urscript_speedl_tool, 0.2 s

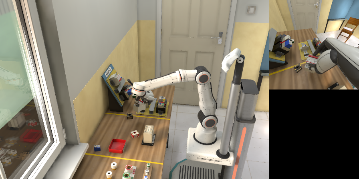R 10 1026 1631, -33 88 34, 77 5 64, 23, tips 21 36 176, 22 96 178, 9 64 89, -15 61 79, -31 60 72. Camera 1215, -2 49 87, 100 3 0

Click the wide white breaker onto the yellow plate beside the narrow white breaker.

speedl(in_tool([0.125, 0.156, 0.096, -0.69, 0.08, 1.15]), a=5)
rq_move(241)
set_thumb([0.000, 0.000, 0.000])
set_index([0.000, 0.000, 0.000])
set_middle([0.000, 0.000, 0.000])
set_ring([0.000, 0.000, 0.000])
set_little([0.000, 0.000, 0.000])
